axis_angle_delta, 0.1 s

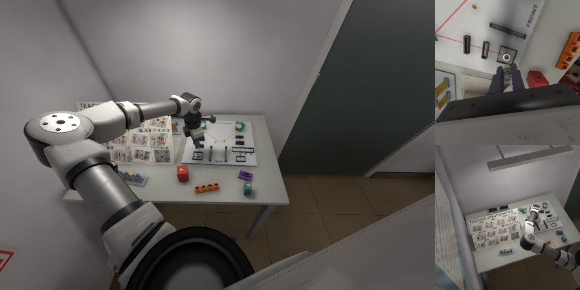R 746 -103 109, 0 0 -100, -99 -13 0, 17. Base. Head -20 48. Camera 244 -27 655, 63 -23 -74, -34 -94 0

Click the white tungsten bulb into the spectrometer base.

position: 0.1 0.0 -1.2; gripper: 0.8
base: 0.0 0.0 0.0
head: -0.1 0.0
